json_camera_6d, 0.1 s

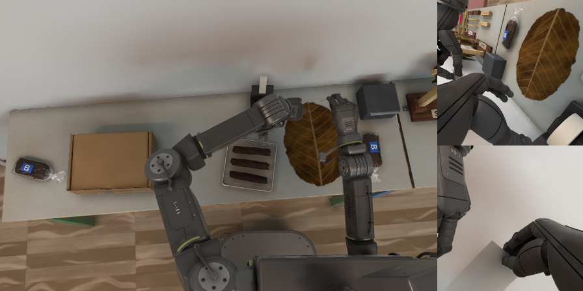R 321 -127 1062, -11 -63 77, -10 -77 -64, 0, tips 13 39 102, 20 45 105, 6 44 106, -9 36 47, -18 35 43. L 195 -105 1115, -15 -24 96, -98 -10 -18, 63, tips 13 -1 105, 20 -77 106, 6 -77 106, -8 -33 55, -18 -32 50. Base. Camera 1231, -1 -26 -96
{"right": {"position": [0.321, -0.127, 1.062], "rotation": [-0.989, 0.148, -0.025, -0.099, -0.765, -0.636], "gripper": 0.000, "thumb": [0.013, 0.039, 0.102], "index": [0.020, 0.045, 0.105], "middle": [0.006, 0.044, 0.106], "ring": [-0.009, 0.036, 0.047], "little": [-0.018, 0.035, 0.043]}, "left": {"position": [0.195, -0.105, 1.115], "rotation": [-0.142, 0.965, 0.221, -0.979, -0.104, -0.176], "gripper": 0.063, "thumb": [0.013, -0.001, 0.105], "index": [0.020, -0.077, 0.106], "middle": [0.006, -0.077, 0.106], "ring": [-0.008, -0.033, 0.055], "little": [-0.018, -0.032, 0.050]}, "base": [0.000, 0.000, 0.000]}

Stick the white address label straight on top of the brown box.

{"right": {"position": [0.317, -0.127, 1.063], "rotation": [-0.988, 0.152, -0.029, -0.099, -0.765, -0.636], "gripper": 0.000, "thumb": [0.018, 0.065, 0.086], "index": [0.016, 0.026, 0.095], "middle": [0.003, 0.024, 0.091], "ring": [-0.009, 0.035, 0.047], "little": [-0.018, 0.035, 0.042]}, "left": {"position": [0.195, -0.106, 1.115], "rotation": [-0.143, 0.965, 0.221, -0.979, -0.105, -0.178], "gripper": 0.063, "thumb": [0.012, -0.002, 0.105], "index": [0.020, -0.077, 0.106], "middle": [0.006, -0.077, 0.106], "ring": [-0.008, -0.033, 0.055], "little": [-0.018, -0.032, 0.050]}, "base": [0.000, 0.000, 0.000]}
